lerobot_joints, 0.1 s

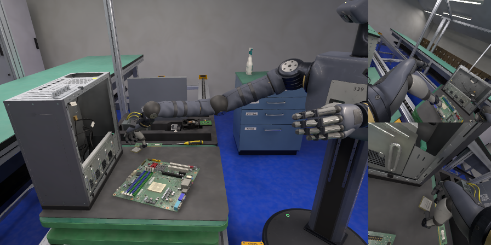R joints 51 44 -16 47 10 -75 54, 604 -658 20, 0 0 -100, 32 -95 0, 32, tips 15 15 108, 16 79 109, 6 44 75, -10 40 66, -21 39 60. L joints 33 13 -29 138 10 -71 90, 496 -2 324, 42 -87 -25, -89 -35 -28, 96, tips 15 12 123, 21 -106 124, 4 -106 125, -13 -107 122, -28 -104 102. Torso joints 626. Camera 1051 216 553, -60 -70 -40, -75 66 -4
{"right_j1.pos": 50.6, "right_j2.pos": 43.7, "right_j3.pos": -16.0, "right_j4.pos": 46.7, "right_j5.pos": 10.4, "right_j6.pos": -75.2, "right_j7.pos": 53.7, "right_grip.pos": 33, "right_thumb_x.pos": 15.3, "right_thumb_y.pos": 14.7, "right_thumb_z.pos": 108.3, "right_index_x.pos": 15.6, "right_index_y.pos": 79.4, "right_index_z.pos": 108.7, "right_middle_x.pos": 5.9, "right_middle_y.pos": 43.9, "right_middle_z.pos": 74.7, "right_ring_x.pos": -9.9, "right_ring_y.pos": 40.3, "right_ring_z.pos": 66.4, "right_little_x.pos": -21.4, "right_little_y.pos": 39.1, "right_little_z.pos": 59.9, "left_j1.pos": 33.4, "left_j2.pos": 13.0, "left_j3.pos": -28.9, "left_j4.pos": 137.9, "left_j5.pos": 10.4, "left_j6.pos": -70.9, "left_j7.pos": 90.1, "left_grip.pos": 100, "left_thumb_x.pos": 15.0, "left_thumb_y.pos": 12.0, "left_thumb_z.pos": 123.1, "left_index_x.pos": 21.1, "left_index_y.pos": -105.6, "left_index_z.pos": 124.2, "left_middle_x.pos": 4.0, "left_middle_y.pos": -106.2, "left_middle_z.pos": 125.3, "left_ring_x.pos": -12.6, "left_ring_y.pos": -106.9, "left_ring_z.pos": 121.5, "left_little_x.pos": -28.2, "left_little_y.pos": -104.4, "left_little_z.pos": 102.2, "t1.pos": 626.1}

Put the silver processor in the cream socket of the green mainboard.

{"right_j1.pos": 50.2, "right_j2.pos": 43.3, "right_j3.pos": -16.0, "right_j4.pos": 45.6, "right_j5.pos": 10.2, "right_j6.pos": -73.9, "right_j7.pos": 54.1, "right_grip.pos": 34, "right_thumb_x.pos": 15.3, "right_thumb_y.pos": 14.0, "right_thumb_z.pos": 107.6, "right_index_x.pos": 15.5, "right_index_y.pos": 79.4, "right_index_z.pos": 108.6, "right_middle_x.pos": 5.9, "right_middle_y.pos": 44.0, "right_middle_z.pos": 74.7, "right_ring_x.pos": -10.1, "right_ring_y.pos": 40.4, "right_ring_z.pos": 66.9, "right_little_x.pos": -21.1, "right_little_y.pos": 38.9, "right_little_z.pos": 60.4, "left_j1.pos": 33.4, "left_j2.pos": 13.0, "left_j3.pos": -28.9, "left_j4.pos": 137.9, "left_j5.pos": 10.4, "left_j6.pos": -70.9, "left_j7.pos": 90.1, "left_grip.pos": 100, "left_thumb_x.pos": 15.0, "left_thumb_y.pos": 11.9, "left_thumb_z.pos": 123.1, "left_index_x.pos": 21.1, "left_index_y.pos": -105.6, "left_index_z.pos": 124.2, "left_middle_x.pos": 4.0, "left_middle_y.pos": -106.2, "left_middle_z.pos": 125.3, "left_ring_x.pos": -12.6, "left_ring_y.pos": -106.9, "left_ring_z.pos": 121.5, "left_little_x.pos": -28.2, "left_little_y.pos": -104.4, "left_little_z.pos": 102.2, "t1.pos": 626.0}
